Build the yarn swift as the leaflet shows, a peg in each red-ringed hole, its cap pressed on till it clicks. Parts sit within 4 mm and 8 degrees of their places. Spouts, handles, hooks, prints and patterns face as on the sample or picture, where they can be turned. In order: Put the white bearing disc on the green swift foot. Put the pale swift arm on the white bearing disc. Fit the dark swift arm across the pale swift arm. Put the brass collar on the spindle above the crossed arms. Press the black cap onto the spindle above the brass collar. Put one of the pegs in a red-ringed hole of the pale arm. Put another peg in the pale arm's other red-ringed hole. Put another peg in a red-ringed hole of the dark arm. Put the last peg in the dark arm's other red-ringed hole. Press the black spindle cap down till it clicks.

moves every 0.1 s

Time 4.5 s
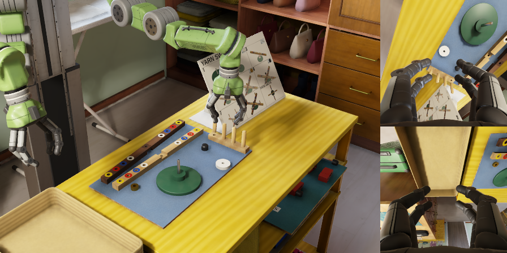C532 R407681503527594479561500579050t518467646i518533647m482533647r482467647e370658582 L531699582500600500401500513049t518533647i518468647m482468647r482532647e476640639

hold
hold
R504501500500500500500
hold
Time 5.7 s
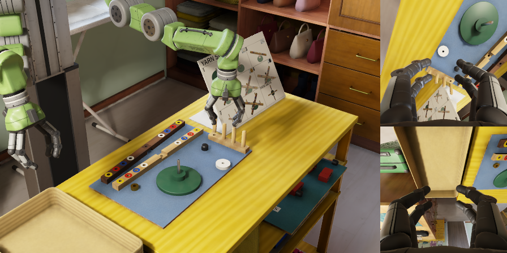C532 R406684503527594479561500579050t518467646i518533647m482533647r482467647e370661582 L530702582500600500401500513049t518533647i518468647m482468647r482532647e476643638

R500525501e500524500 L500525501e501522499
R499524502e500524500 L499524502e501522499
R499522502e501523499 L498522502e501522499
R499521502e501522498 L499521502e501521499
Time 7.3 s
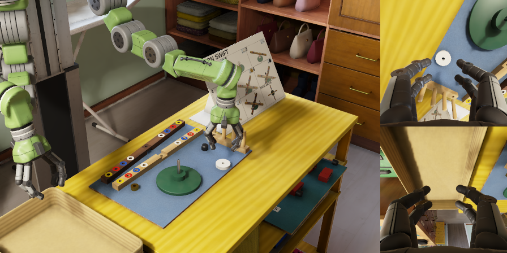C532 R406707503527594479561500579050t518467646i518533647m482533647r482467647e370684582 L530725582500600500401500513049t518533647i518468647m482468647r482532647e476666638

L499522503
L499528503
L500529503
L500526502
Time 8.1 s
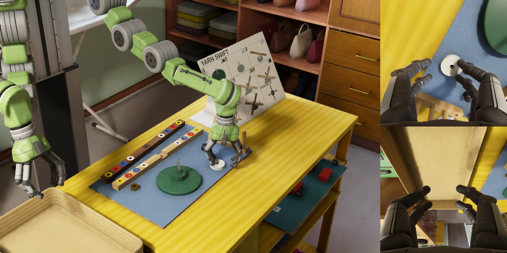C532 R406706504527594479561500579050t518467646i518533647m482533647r482467647e370684582 L530741583500600499401500513049t518533646i518468647m482468647r482534647e477671638

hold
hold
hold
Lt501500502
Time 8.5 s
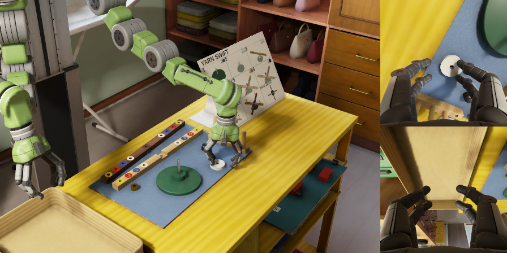C532 R406707503527594479561500579050t518467646i518533647m482533647r482467647e370684582 L530741583498600499401499514050t518533646i518468647m482468647r482534647e477671638

Lr500498499
hold
hold
L499501502
L498489502
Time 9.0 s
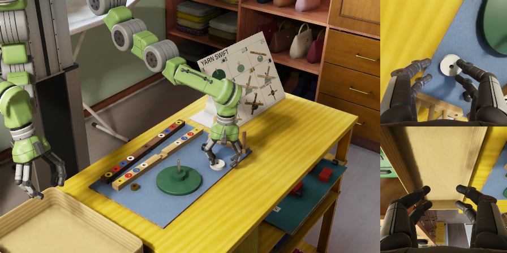C532 R406707503527594479561500579050t518467646i518533647m482533647r482467647e370684582 L530741583498600500401498513049t519532647i518468647m482468647r482533646e477671638

L495473501501500498500
L491460500
L488464501t500500499r500500501e493495500
L487474502
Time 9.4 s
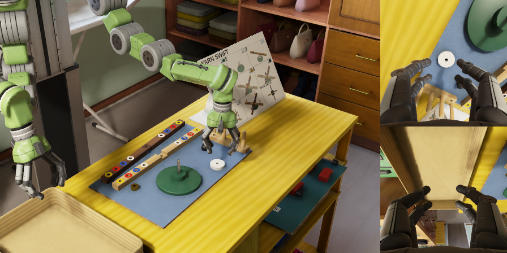C532 R406707503527594479561500579050t518467646i518533647m482533647r482467647e370684582 L526727583500600500401500513049t519533647i518468647m482468647r482532647e474670639

L492487501
hold
hold
hold
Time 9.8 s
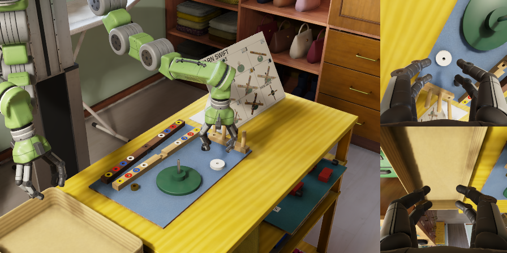C532 R407707503527594479561500579050t518467646i518533647m482533647r482467647e370684582 L525725582500600500401500513049t519533646i518468647m482468647r482532647e473669639

hold
hold
hold
L499499502
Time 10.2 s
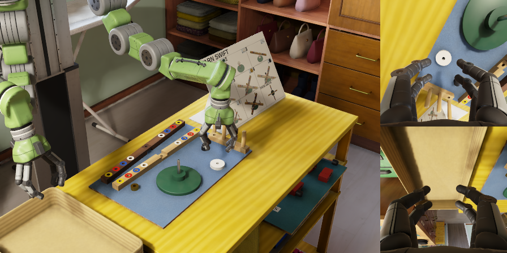C532 R406707503527594479561500579050t518467646i518533647m482533647r482467647e370684582 L525725583500600500401500513049t519533646i518468647m482468647r482532647e473669639

hold
hold
L499508501
L499517501
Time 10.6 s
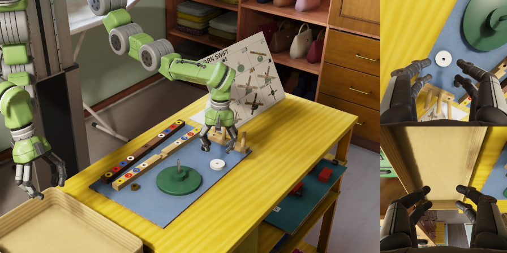C532 R406707503527594479561500579050t518467646i518533647m482533647r482467647e370684582 L525728582500600500401500513049t519533646i518468647m482468647r482532647e473670639

L499526502
L500529502
L499527502
L499522501
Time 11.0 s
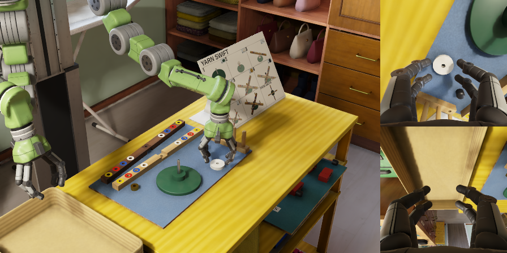C532 R406707503527594479561500579050t518467646i518533647m482533647r482467647e370684582 L525739582500600500401500513049t519533646i518468647m482468647r482532647e473674640

L499517501
L500512502
L500506502
L499502502
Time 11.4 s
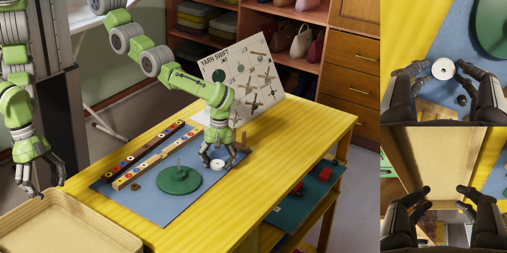C532 R406707503527594479561500579050t518467646i518533647m482533647r482467647e370684582 L525743582500600500401500513049t519533646i518467647m482467647r482533647e473676639

hold
hold
Li500500499m500500499r500500499
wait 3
Lt500497500i500502500m500502500r500498500
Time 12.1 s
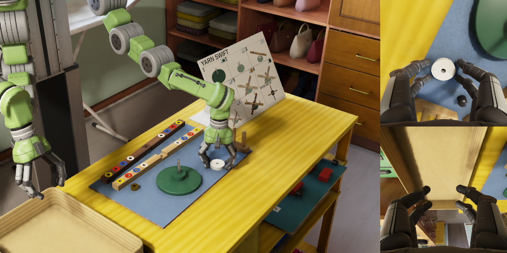C532 R406707503527594479561500579050t518467646i518533647m482533647r482467647e370684582 L525744582500600500401500513050t519533646i518467646m482467646r482533646e473676639

Lt500492500i500508501m500508501r500493501
Lt500495500i500504501m500504501r500496501
Lt500496499i500506499m500506499r500494499
Lt500493498i500512497m500512497r500487497
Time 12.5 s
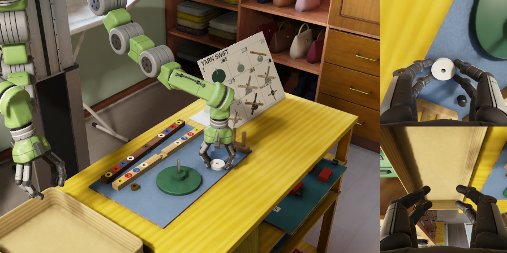C532 R406707503527594479561500579050t518467646i518533647m482533647r482467647e370684582 L525743582500600500401500513038t519527646i518473646m482473646r482528646e473676639

Lt500491497i500514496m500515496r500484496
Lt500492498
Lt500492498i500510498r500491498
Lm500509498
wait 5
L499499502
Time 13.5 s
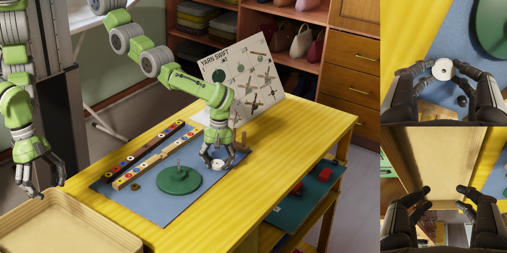C532 R406707503527594479561500579050t518467646i518533647m482533647r482467647e370684582 L525744582500600500401500513032t519524645i518476645m482477645r482523645e473676640

L499489501
L497477500500501500500
L489467495500505500500
L480464490500509500500
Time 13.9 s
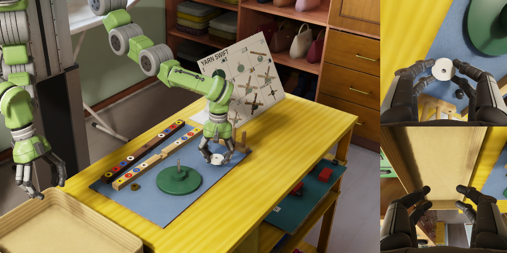C532 R407707503527594479561500579050t518467646i518533647m482533647r482467647e370684582 L523736581500600500401500516032t519524645i518476646m482476645r482523645e471674639

L471467483500513500500
L464475478500516501500e485493487
L461480476500518501500
L461481476500518500500
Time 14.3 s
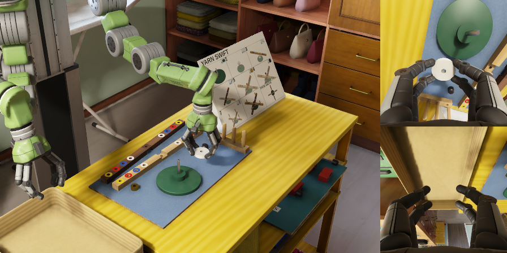C532 R406707503527594479561500579050t518467646i518533647m482533647r482467647e370685582 L509724572500600499407500538032t519524645i518476646m482476645r482523645e465671635

L462481477500517500500
L464484479500516501500
L472491484500513501500
L481500490500509500500
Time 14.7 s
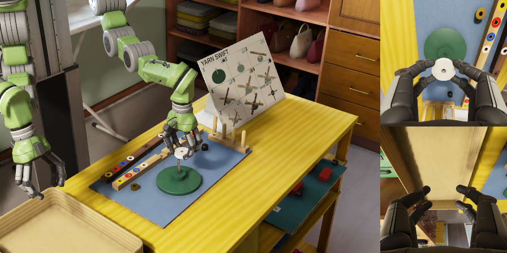C532 R406707503527594479561500579050t518467646i518533647m482533647r482467647e370684582 L495718563500600500419500558032t519524645i518476646m482476645r482523645e458667630

L491502496500504500500
hold
hold
hold
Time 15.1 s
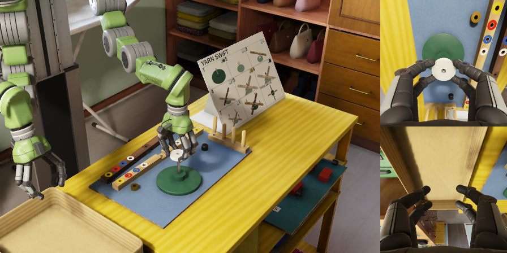C532 R406707503527594479561500579050t518467646i518533647m482533647r482467647e370684582 L493719561500600500421500561032t519524645i518476646m482476645r482523645e457668630

hold
L499499501
hold
hold
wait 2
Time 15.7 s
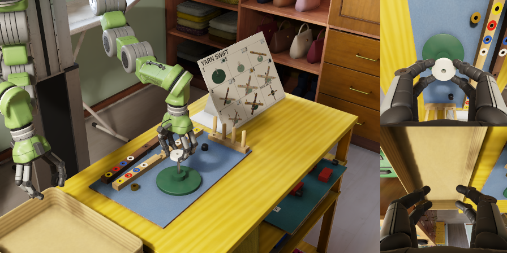C532 R406707503527594479561500579050t518467646i518533647m482533647r482467647e370684582 L492719561500600500421500561032t519524645i518476646m482476645r482523645e457668629

hold
L500498503
hold
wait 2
L501503501
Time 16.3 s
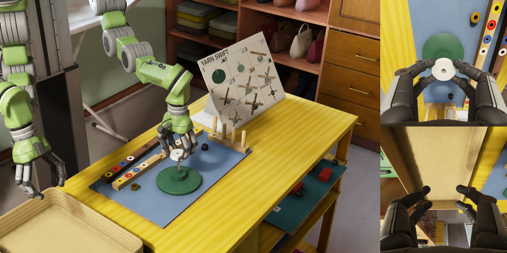C532 R406707503527594479561500579050t518467646i518533647m482533647r482467647e370684582 L493719561500600500421500561032t519524645i518476646m482476645r482523645e457668630

L501508501
L500510501
L500510502
L500513502
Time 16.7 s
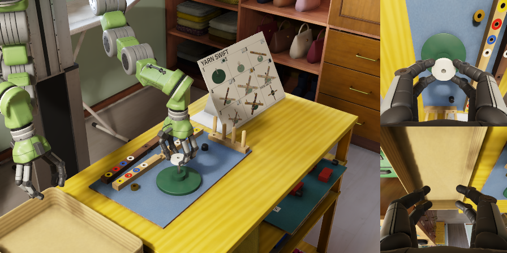C532 R406707503527594479561500579050t518467646i518533647m482533647r482467647e370684582 L493723561500600500421500561032t519524645i518476646m482476645r482523645e457669630

L500517502
L499520502
L499520502
L499518502t499493499i500511497
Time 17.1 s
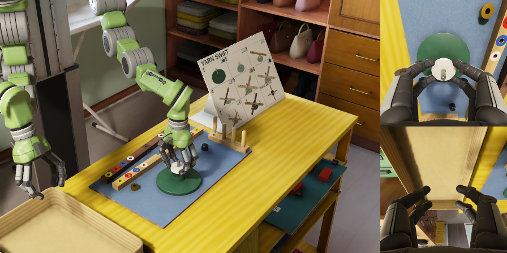C532 R406707503527594479561500579050t518467646i518533647m482533647r482467647e370684582 L493732561500600500421500561032t519524645i518476646m482476646r482523645e457673630

L500513502
Re501499499 L500506502e501506499
hold
hold
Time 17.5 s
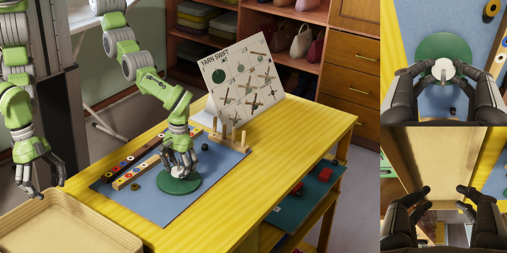C532 R406707503527594479561500579050t518467646i518533647m482533647r482467647e370684582 L493735561500600500421500561032t518524646i518476646m482476646r482523645e457676630

hold
Lt500495498i500508497m500508498r500493498
Lt500498499i500503499m500503499r500498499
Lt500501500i500499500m500499500r500501500
Lt500501500i500499500r500501500
Lt500502500i500498500m500498500r500502500
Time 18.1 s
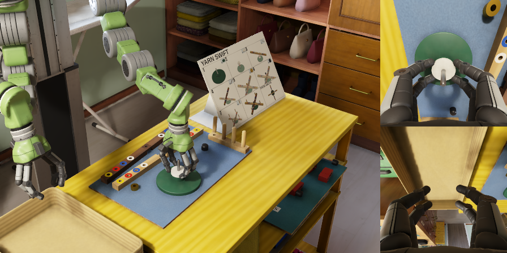C532 R406707503527594479561500579050t518467646i518533647m482533647r482467647e370684582 L493735561500600500421500561036t519526646i518474646m482475646r482525645e457676630

Lt500503500i500498500m500498500r500502500
Lt500506500i500494500m500494500r500506500
Lr500506501
Li500495501m500495501r500505501
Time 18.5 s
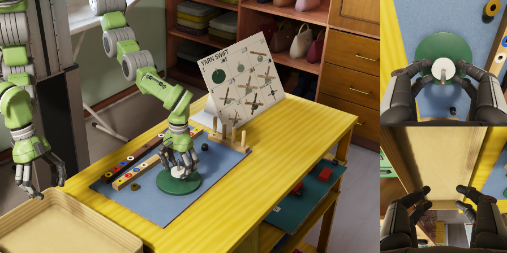C532 R406707503527594479561500579050t518467646i518533647m482533647r482467647e370684582 L493735561500600500421500561046t519532646i518469646m482470646r482530646e457676630

Lr500503501
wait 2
L499497501r500501500
L499487501
L498475503
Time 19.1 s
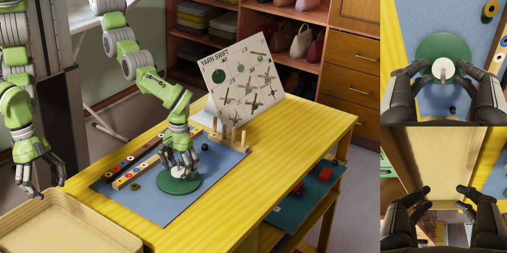C532 R406707503527594479561500579050t518467646i518533647m482533647r482467647e370684582 L493733561500600500421500561049t519532646i518467647m482468647r482532646e457675630

L492465510
L484464518
L474477528500501500500
L466493536
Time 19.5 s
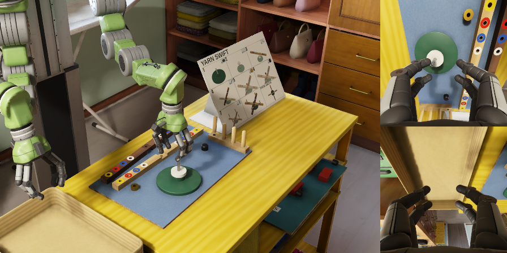C532 R406707503527594479561500579050t518467646i518533647m482533647r482467647e370684582 L487720568501600499421501561049t519532646i518467647m482468647r482532646e452674636

L462503540501501501500e476519535
L464507538e477516533
Re500499500 L473511529502501501500e483509527
L482513520
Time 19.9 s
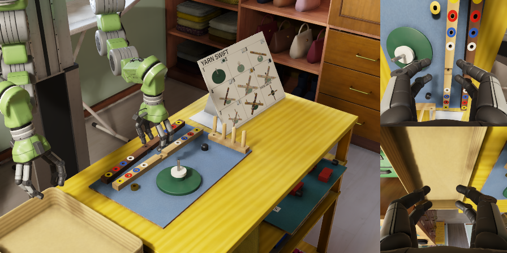C532 R406707503527594479561500579050t518467646i518533647m482533647r482467647e370684582 L472722582501600499422501562049t519532646i518467647m482468647r482532646e443681651

L491510511
hold
hold
hold
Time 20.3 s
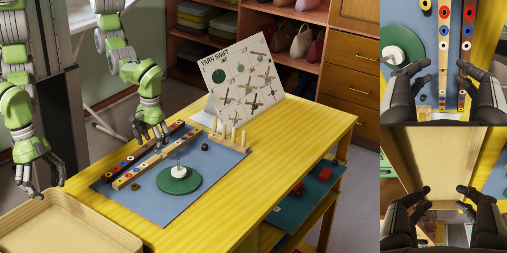C532 R406707503527594479561500579050t518467646i518533647m482533647r482467647e370684582 L470725584500600500422500563049t519532646i518467647m482468647r482532646e441682653

hold
hold
hold
hold
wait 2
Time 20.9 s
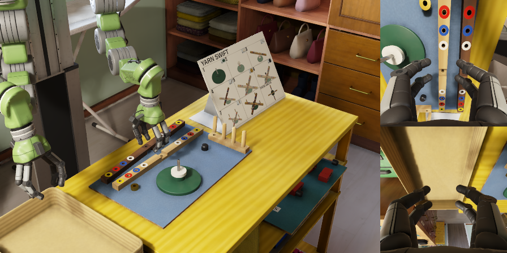C532 R406707503527594479561500579050t518467646i518533647m482533647r482467647e370684582 L470725585500600500422500563049t519532646i518467647m482468647r482532646e441682653

hold
L500500501
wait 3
L500508501t500496501i500505500m500505500r500495500
L500517501
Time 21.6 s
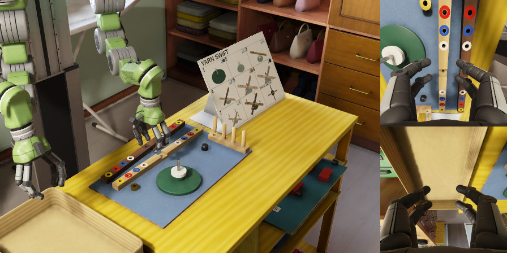C532 R406707503527594479561500579050t518467646i518533647m482533647r482467647e370684582 L470726584500600500422500563048t519531646i518468647m482468647r482532646e441683653

L500524501t500496500i500505500m500505500r500495500
L500527500t500497499i500505499m500504499r500496499
L500526501t500493498i500510498m500510498r500491498
L500521502t500498500i500503500m500503500r500498500
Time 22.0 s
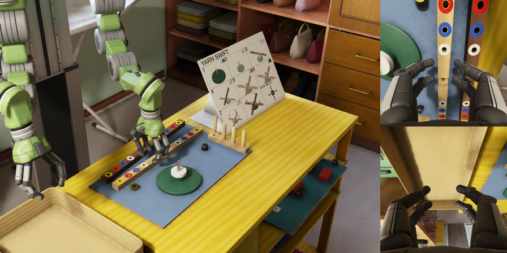C532 R406707503527594479561500579050t518467646i518533647m482533647r482467647e370684582 L470737584500600501422499563035t519526646i518475646m482475646r482525646e441688654

L500515502t500501501i500498501m500499501r500501501
L500511501i500496501
L500507501
L500502501499501500500
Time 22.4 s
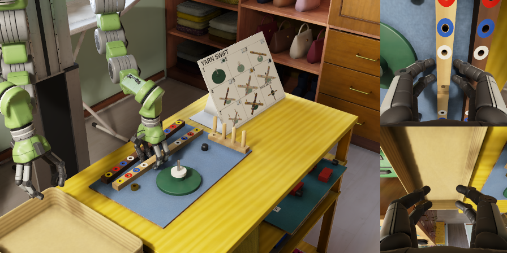C532 R406707503527594479561500579050t518467646i518533647m482533647r482467647e370684582 L470743584500600501422499563036t519526647i518474647m482475647r482526647e441691654

Lm500499500
hold
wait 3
L499499502t500494500i500505500m500506500r500495500
hold
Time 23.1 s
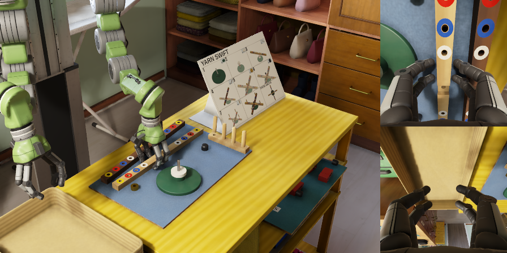C532 R406707503527594479561500579050t518467646i518533647m482533647r482467647e370684582 L470743584500600500423500563035t519525647i518475647m482475647r482525647e441691655

Lt500494500i500505500r500495500
Lt500494500i500505500m500506500r500495500
Lt500494500i500505500m500506500r500495500
Lt500498499i500502499m500502499r500499499
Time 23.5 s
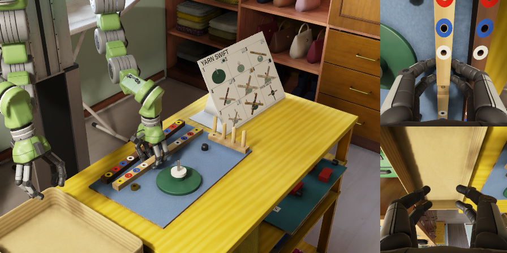C532 R406707503527594479561500579050t518467646i518533647m482533647r482467647e370684582 L470743584500600500423500563024t519519647i518479647m482479648r482520647e441691655

Lt500489495i500517493m500517493r500484494
L500498501t500479489i500531484m500531484r500470485
L500487501t500472485i500539478m500539477r500461478
L501474498
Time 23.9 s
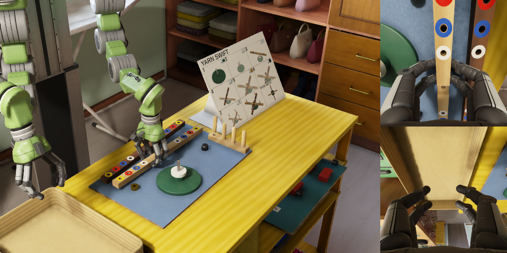C532 R406707503527594479561500579050t518467646i518533647m482533647r482467647e370684582 L470739584500600500423500563021t519517646i518481646m482481646r482518646e441690655

L506464488500501500500m500538478r500463479
L511461476500503500500t500474487
L516465464500504500500
L519472458500505499500e519471457
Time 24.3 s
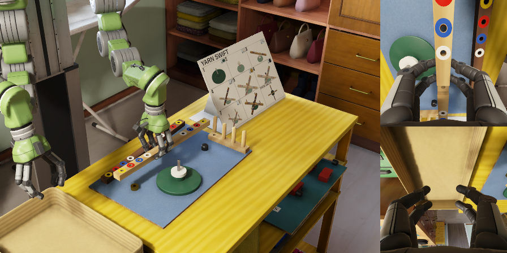C532 R406707503527594479561500579050t518467646i518533647m482533647r482467647e370684582 L475725572499600500425499567021t519517646i518481646m482481646r482518646e445679644

L521475456500506499500
L520478457499506500500
L516486466499504500500
L510496477499503499500
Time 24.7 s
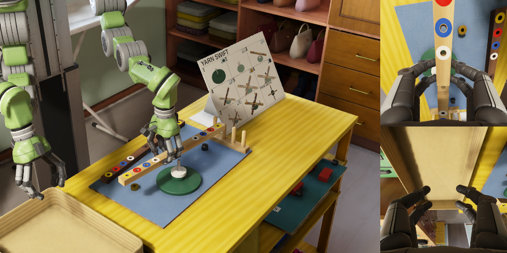C532 R406707503527594479561500579050t518467646i518533647m482533647r482467647e370684582 L483718555499600501430498572021t519517646i518481646m482481646r482518646e453665627

L505500490
hold
L500500501
hold
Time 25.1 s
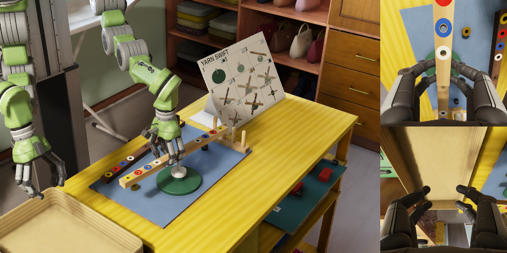C532 R406707503527594479561500579050t518467646i518533647m482533647r482467647e370684582 L484718553500600500431500572021t519517646i518481646m482481646r482518646e454663624

hold
hold
hold
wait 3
L499498503
